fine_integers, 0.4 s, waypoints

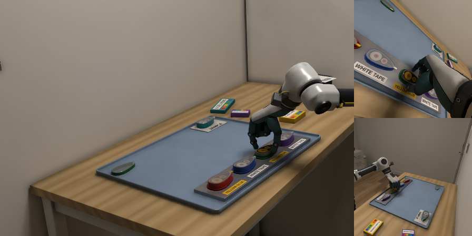R 378 -349 39, 0 0 -100, 34 -94 0, 26, tips 15 19 124, 15 76 126, 6 44 66, -10 42 58, -21 41 53. Base. Camera 1170 617 546, -45 -84 -31, -86 50 -8
37777,-34909,3940,-30891,-5491,2,2610,1463,1900,12433,1486,7580,12565,646,4439,6559,-978,4165,5831,-2148,4064,5298,0,0,0

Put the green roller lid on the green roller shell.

37764,-34907,4652,-30921,-5487,2,2984,1469,1582,12434,1487,7756,12563,646,4375,7369,-975,4117,6287,-2047,3825,5727,62,13,0
